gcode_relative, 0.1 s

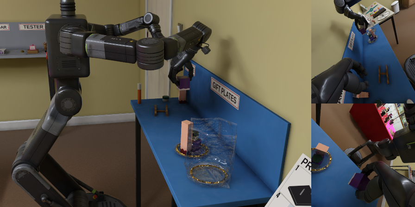R 464 -199 265, 24 28 -93, -97 0 -25, 44, tips 15 16 124, 23 75 125, 6 74 126, -10 42 57, -22 41 52. L 450 208 282, 0 -1 -100, -34 94 0, 14, tips 15 -32 125, 24 -62 125, 6 -61 125, -10 -40 66, -21 -39 60. Base. Camera 41 -1532 648, 21 92 -33, 98 -22 1

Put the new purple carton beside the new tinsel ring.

T1 G91 G1 X0.1 Y-1.4 Z-0.2 A0.1 B-0.2 C0.0 S28.6
T2 G91 G1 X-0.1 Y-1.7 Z0.4 A0.1 B0.0 C0.0 S14.6
M100 (base) 0.8 -18.7 0.0
